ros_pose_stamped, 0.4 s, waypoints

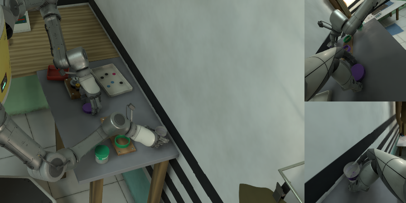R 721 61 826, 57 57 -60, 71 -71 0, 38, tips 13 13 134, 16 87 135, 6 47 80, -11 43 71. L 411 229 817, 0 0 -100, -64 77 0, 68, tips 12 -9 134, 25 -94 136, 7 -93 136, -11 -44 71. Camera 455 -1177 2162, 12 73 -67, 99 -6 12
right_pose: {position: {x: 0.7206, y: 0.0613, z: 0.8259}, orientation: {x: -0.826, y: -0.343, z: -0.414, w: 0.170}}
right_gripper: {position: 0.0375}
right_thumb: {thumb_x: 0.0125, thumb_y: 0.0135, thumb_z: 0.1337}
right_index: {index_x: 0.0165, index_y: 0.0872, index_z: 0.1353}
right_middle: {middle_x: 0.0065, middle_y: 0.0472, middle_z: 0.0803}
right_ring: {ring_x: -0.0107, ring_y: 0.0433, ring_z: 0.0715}
left_pose: {position: {x: 0.4110, y: 0.2293, z: 0.8174}, orientation: {x: -0.340, y: 0.940, z: -0.001, w: 0.001}}
left_gripper: {position: 0.0682}
left_thumb: {thumb_x: 0.0118, thumb_y: -0.0088, thumb_z: 0.1339}
left_index: {index_x: 0.0254, index_y: -0.0936, index_z: 0.1358}
left_middle: {middle_x: 0.0067, middle_y: -0.0929, middle_z: 0.1356}
left_ring: {ring_x: -0.0106, ring_y: -0.0436, ring_z: 0.0712}

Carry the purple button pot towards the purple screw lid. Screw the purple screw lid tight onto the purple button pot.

right_pose: {position: {x: 0.7206, y: 0.0602, z: 0.8248}, orientation: {x: -0.827, y: -0.343, z: -0.413, w: 0.170}}
right_gripper: {position: 0.0307}
right_thumb: {thumb_x: 0.0129, thumb_y: 0.0171, thumb_z: 0.1337}
right_index: {index_x: 0.0160, index_y: 0.0792, index_z: 0.1354}
right_middle: {middle_x: 0.0065, middle_y: 0.0472, middle_z: 0.0811}
right_ring: {ring_x: -0.0107, ring_y: 0.0433, ring_z: 0.0723}
left_pose: {position: {x: 0.4117, y: 0.2294, z: 0.8173}, orientation: {x: -0.340, y: 0.940, z: -0.001, w: 0.001}}
left_gripper: {position: 0.0553}
left_thumb: {thumb_x: 0.0130, thumb_y: -0.0150, thumb_z: 0.1338}
left_index: {index_x: 0.0254, index_y: -0.0887, index_z: 0.1358}
left_middle: {middle_x: 0.0067, middle_y: -0.0848, middle_z: 0.1356}
left_ring: {ring_x: -0.0106, ring_y: -0.0436, ring_z: 0.0713}
